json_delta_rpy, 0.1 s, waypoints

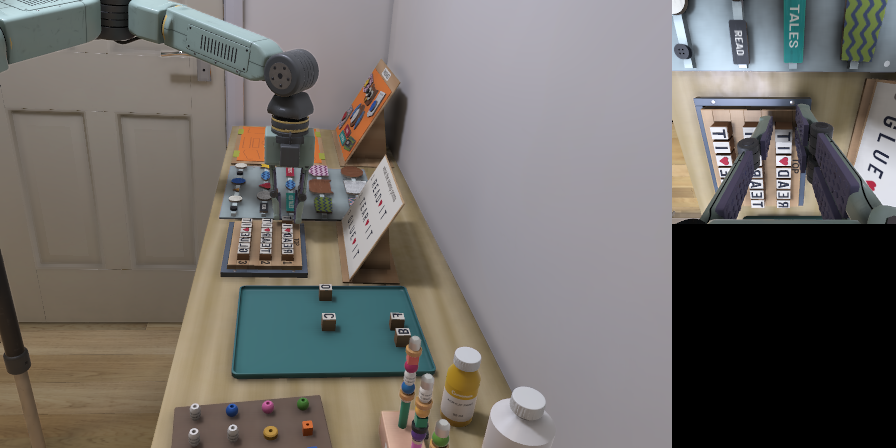R 602 334 48, 0 0 -100, 93 38 0, 24. Base. Camera 942 -554 493, -24 86 -44, 95 30 6

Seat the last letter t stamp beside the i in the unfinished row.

{"arm": {"position": {"x": 0.0, "y": 0.0, "z": 11.0}, "rotation": {"roll": -0.2, "pitch": -0.3, "yaw": 0.0}}, "base": {"forward": -0.4, "left": -0.2, "turn_left": 0.0}}
